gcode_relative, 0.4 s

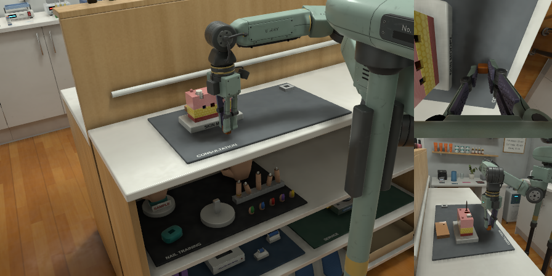R 565 258 52, 0 0 -100, -94 -35 0, 21. Base. Camera -405 555 525, 87 -21 -45, -28 -96 -8

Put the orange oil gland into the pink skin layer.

G91 G1 X21.4 Y0.4 Z68.4 A-1.9 B-2.8 C-4.3 S15.4
